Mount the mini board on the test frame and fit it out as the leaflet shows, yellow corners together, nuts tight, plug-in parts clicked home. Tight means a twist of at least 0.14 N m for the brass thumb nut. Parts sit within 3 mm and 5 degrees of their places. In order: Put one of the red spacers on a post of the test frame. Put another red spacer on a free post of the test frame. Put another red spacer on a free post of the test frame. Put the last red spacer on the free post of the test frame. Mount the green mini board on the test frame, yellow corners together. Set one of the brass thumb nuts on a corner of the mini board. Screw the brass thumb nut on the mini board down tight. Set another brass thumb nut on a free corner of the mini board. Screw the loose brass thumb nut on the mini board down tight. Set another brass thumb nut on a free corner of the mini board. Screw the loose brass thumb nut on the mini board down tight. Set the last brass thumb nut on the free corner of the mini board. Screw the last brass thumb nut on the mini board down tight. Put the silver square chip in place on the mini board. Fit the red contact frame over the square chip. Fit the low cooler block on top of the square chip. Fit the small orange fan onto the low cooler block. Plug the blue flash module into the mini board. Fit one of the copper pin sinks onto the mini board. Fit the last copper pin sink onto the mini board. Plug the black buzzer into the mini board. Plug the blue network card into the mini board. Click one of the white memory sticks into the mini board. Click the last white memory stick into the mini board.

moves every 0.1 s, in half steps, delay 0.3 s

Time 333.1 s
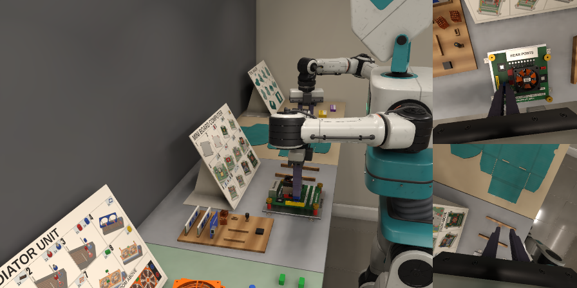C521 R587643645500600500600500491026e652584680 L563667556500600500531500595006e541585485

hold
hold
L499518498
L499512498
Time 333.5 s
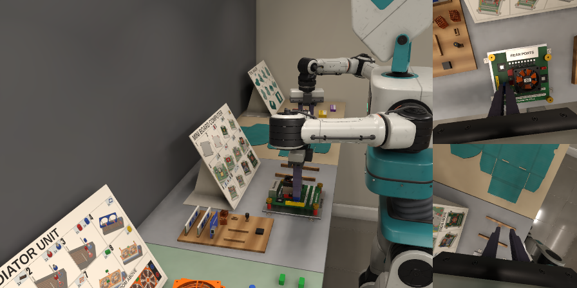C521 R587643645500600500600500491026e652584680 L563668556500600500531500595006e541585485

L499506498
L499502498
hold
hold
hold
